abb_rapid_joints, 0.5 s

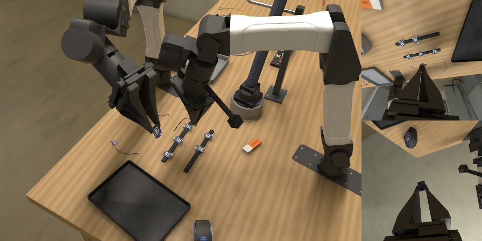R joints 23 11 79 47 37 -39, 405 -22 1055, 6 89 -44, -100 8 1, 17. L joints 60 18 79 70 80 -47, 251 -23 939, -4 -28 -96, 95 -30 5, 4. Camera 721 296 1544, -54 -42 -73, -62 79 0
T_ROB_R: MoveAbsJ [23.4,10.9,79.3,46.7,37.3,-39.5], vmax, fine, tool0;
T_ROB_R: g_MoveTo 17.0;
T_ROB_L: MoveAbsJ [59.7,17.6,79.4,70.3,80.1,-47.0], vmax, fine, tool0;
T_ROB_L: g_MoveTo 3.6;

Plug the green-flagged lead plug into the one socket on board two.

T_ROB_R: g_MoveTo 13.1;
T_ROB_L: MoveAbsJ [54.8,13.8,82.0,73.8,75.8,-31.3], vmax, fine, tool0;
T_ROB_L: g_MoveTo 0.0;
